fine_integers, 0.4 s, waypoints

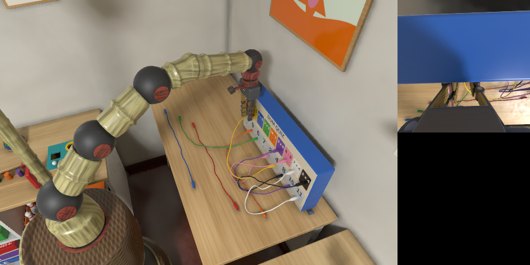R 820 109 162, 4 -1 -100, -16 -99 0, 24. Camera 242 -584 989, 29 62 -72, 88 -48 -6
81968,10862,16163,31261,-2554,633,2365

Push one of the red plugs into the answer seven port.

79265,10128,18725,31171,-3609,610,2367
